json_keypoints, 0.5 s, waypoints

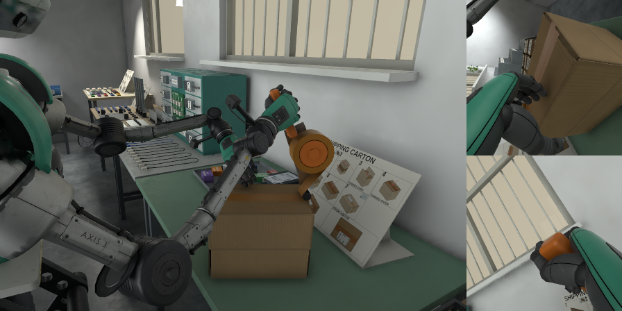R 649 61 454, 48 88 3, 72 -42 55, 0, tips 40 70 99, 19 36 78, 6 35 77, -8 28 75, -19 29 76. L 599 132 207, 49 -33 -81, 48 87 -7, 71, tips 15 -3 124, 21 -88 125, 4 -90 125, -12 -91 121, -27 -89 109. Base. Camera 138 -634 574, 45 83 -31, 88 -47 1
{"right": {"points": [591.7, -44.0, 449.9, 642.1, 65.4, 448.4, 656.5, 57.0, 459.4], "thumb": [40.5, 70.0, 99.0], "index": [19.5, 36.2, 77.6], "middle": [5.8, 35.2, 77.3], "ring": [-7.5, 27.6, 74.9], "little": [-18.7, 29.4, 76.0]}, "left": {"points": [541.0, 172.5, 304.1, 621.2, 172.1, 203.9, 577.6, 92.7, 210.5], "thumb": [15.3, -3.4, 124.4], "index": [20.9, -88.5, 125.3], "middle": [3.6, -90.0, 125.3], "ring": [-12.4, -90.8, 121.5], "little": [-26.9, -89.1, 109.1]}, "base": [0.0, 0.0, 0.000]}

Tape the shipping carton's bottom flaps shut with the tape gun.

{"right": {"points": [558.8, -24.2, 448.1, 609.2, 85.1, 446.4, 624.0, 76.6, 456.9], "thumb": [38.3, 87.9, 81.4], "index": [19.6, 34.3, 70.9], "middle": [5.8, 34.7, 70.3], "ring": [-8.0, 29.5, 69.8], "little": [-16.0, 27.8, 68.9]}, "left": {"points": [541.0, 171.1, 290.9, 621.0, 173.6, 191.2, 578.5, 96.1, 194.3], "thumb": [15.4, -3.7, 123.9], "index": [27.8, -83.8, 126.5], "middle": [3.7, -90.2, 125.3], "ring": [-12.6, -91.0, 121.4], "little": [-27.8, -92.0, 107.8]}, "base": [-0.1, -0.2, 0.000]}
